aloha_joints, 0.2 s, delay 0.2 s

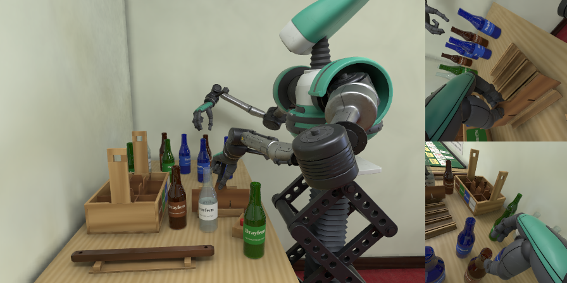R joints 4 56 29 99 98 -91 -28, 410 -411 1015, -8 32 -95, 81 57 12, 42, tips 15 18 124, 24 75 125, 6 75 125, -10 41 66, -22 39 60. L joints 65 56 -83 132 55 -47 -17, 361 30 891, 35 -1 -94, 0 100 -1, 0, tips 15 -38 124, 24 -52 125, 7 -52 125, -10 -40 62, -21 -39 55. Torso joints 276. Base. Camera 418 922 1238, -3 -98 -21, -100 4 -1
[1.131, 0.973, -1.450, 2.306, 0.967, -0.815, -0.293, 0.00, 0.015, -0.038, 0.124, 0.024, -0.052, 0.125, 0.007, -0.052, 0.125, -0.010, -0.040, 0.062, -0.021, -0.039, 0.055, 0.063, 0.985, 0.507, 1.725, 1.702, -1.594, -0.489, 0.44, 0.015, 0.018, 0.124, 0.024, 0.075, 0.125, 0.006, 0.075, 0.125, -0.010, 0.041, 0.066, -0.022, 0.039, 0.060, 0.276, 0.000, 0.000, 0.000]

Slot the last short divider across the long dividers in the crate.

[1.221, 0.962, -1.382, 2.307, 1.122, -0.886, -0.329, 0.00, 0.017, -0.053, 0.118, 0.022, -0.044, 0.122, 0.006, -0.044, 0.121, -0.010, -0.041, 0.057, -0.021, -0.040, 0.052, 0.064, 0.986, 0.506, 1.724, 1.702, -1.594, -0.490, 0.44, 0.015, 0.018, 0.124, 0.024, 0.075, 0.125, 0.006, 0.075, 0.125, -0.010, 0.041, 0.066, -0.020, 0.039, 0.060, 0.276, 0.000, 0.000, 0.000]
